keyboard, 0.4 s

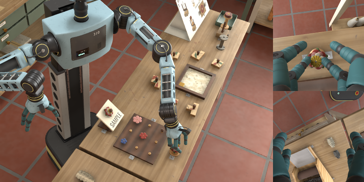R -300 1181 896, 0 100 0, 79 0 61, 112, tips 19 -66 131, 19 66 131, -19 66 131, -19 -66 131. L 324 1431 962, 36 90 -25, -56 0 -83, 41, tips 19 28 131, 19 -29 131, -19 -22 135, -19 13 132. Base. Camera 1508, 6 74 67, 100 -8 0

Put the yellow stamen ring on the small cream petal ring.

L> a1 f6 s1
